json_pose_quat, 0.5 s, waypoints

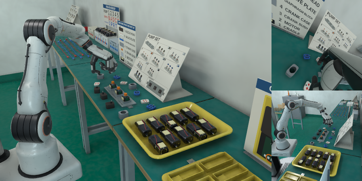R 609 334 61, -1 -1 -100, 80 -60 0, 30, tips 23 31 156, 23 102 158, 9 62 105, -14 57 94, -31 56 84. Base. Camera -145 -846 585, 59 69 -42, 76 -65 -2
{"arm": {"position": [0.609, 0.334, 0.061], "rotation": [0.005, 0.894, 0.449, -0.006], "gripper": 0.030, "thumb": [0.023, 0.031, 0.156], "index": [0.023, 0.102, 0.158], "middle": [0.009, 0.062, 0.105], "ring": [-0.014, 0.057, 0.094], "little": [-0.031, 0.056, 0.084]}, "base": [0.000, 0.000, 0.000]}

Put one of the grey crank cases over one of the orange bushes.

{"arm": {"position": [0.628, 0.410, 0.050], "rotation": [0.002, 0.913, 0.409, -0.003], "middle": [0.008, 0.062, 0.105], "ring": [-0.014, 0.057, 0.093], "little": [-0.030, 0.056, 0.084]}}
